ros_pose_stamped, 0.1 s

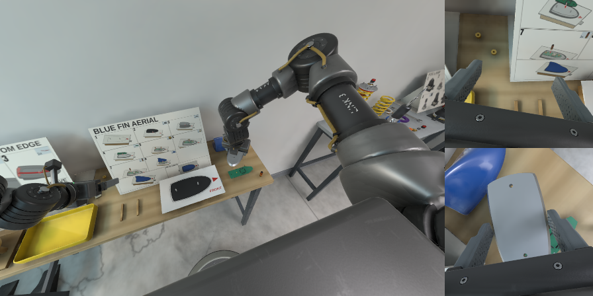R 537 -237 88, 32 -21 -92, -59 -80 -2, 75. L 512 307 146, 65 -14 -75, -21 -98 0, 97. Base. Camera 125 -25 628, 63 -22 -75, -32 -95 0
right_pose: {position: {x: 0.5371, y: -0.2373, z: 0.0881}, orientation: {x: 0.931, y: -0.310, z: 0.187, w: 0.050}}
right_gripper: {position: 0.0754}
left_pose: {position: {x: 0.5124, y: 0.3071, z: 0.1458}, orientation: {x: 0.929, y: -0.097, z: 0.355, w: 0.036}}
left_gripper: {position: 0.0967}
base: {forward: 0.0000, left: 0.0000, turn_left: 0.000}

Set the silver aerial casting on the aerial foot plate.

right_pose: {position: {x: 0.5277, y: -0.2217, z: 0.1020}, orientation: {x: 0.968, y: -0.161, z: 0.193, w: 0.016}}
right_gripper: {position: 0.0720}
left_pose: {position: {x: 0.5122, y: 0.3070, z: 0.1462}, orientation: {x: 0.929, y: -0.097, z: 0.355, w: 0.036}}
